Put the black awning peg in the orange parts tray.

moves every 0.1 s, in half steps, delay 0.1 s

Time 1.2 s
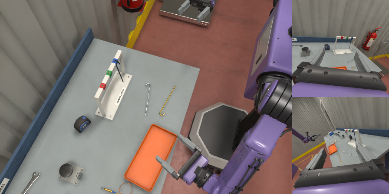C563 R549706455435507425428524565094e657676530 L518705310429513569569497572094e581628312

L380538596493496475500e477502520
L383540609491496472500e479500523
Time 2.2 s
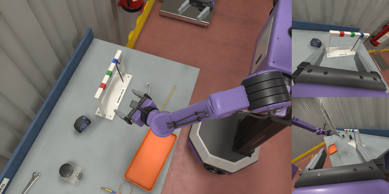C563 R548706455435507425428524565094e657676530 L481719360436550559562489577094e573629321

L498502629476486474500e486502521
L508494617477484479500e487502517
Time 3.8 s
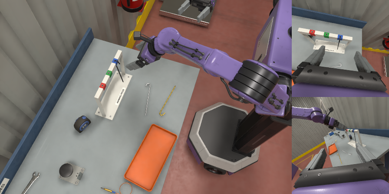C563 R549706455435507425428524565094e657676530 L489708402439575523535500594094e567630328

hold
L487514502500500500476
L473530507500500500460
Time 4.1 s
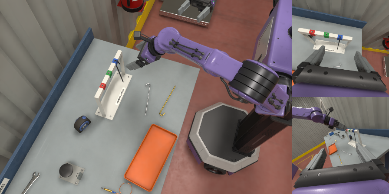C563 R549706455435507425428524565094e657676530 L489708402439576523535500594094e567630328

L455550510500498500466
L444562515500498500468
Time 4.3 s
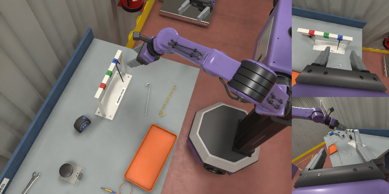C563 R549706455435507425428524565094e657676530 L488710402439576523535500594054e566631329

L442568514
L446564515502498501500
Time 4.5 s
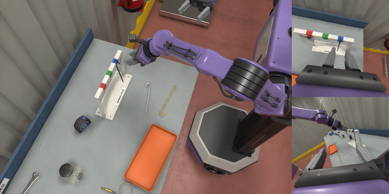C563 R549706455435507425428524565094e657676530 L484714403439576522535500594021e562633332

L457552512
L466540509
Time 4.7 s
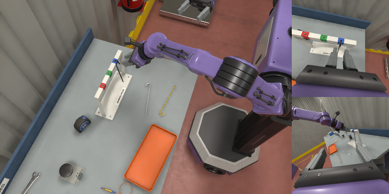C563 R548706455435507425428524565094e657676530 L479720405439576522534500594022e558636335

L475530507
L479524506
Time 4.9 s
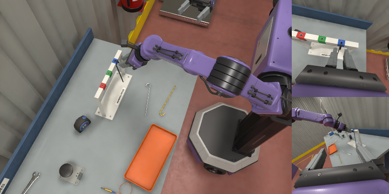C563 R548706455435507425428524565094e657676530 L476723405438576522534500594022e556639337

L486516504
hold
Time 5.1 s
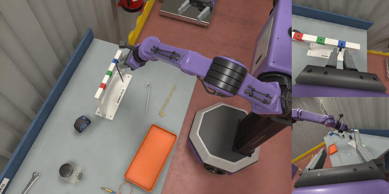C563 R549706455435507425428524565094e657676530 L474725406438575522534500594022e554640338

hold
hold
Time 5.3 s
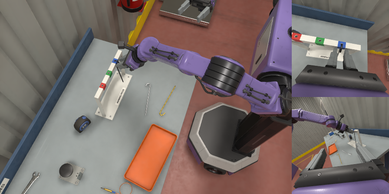C563 R548706455435507425428524565094e657676530 L473726406438575523534500594022e553641339

hold
L500500500500500500478
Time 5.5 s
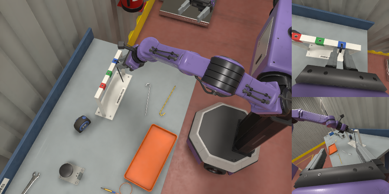C563 R549706455435507425428524565094e657676530 L473727406438575523534500594022e553641339

hold
hold
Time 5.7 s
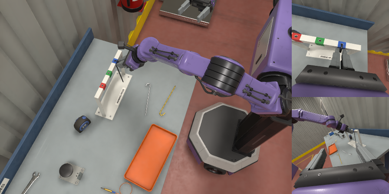C563 R549706455435507425428524565094e657676530 L473727406438575523534500594004e553641339

hold
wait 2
L498496499503500511500
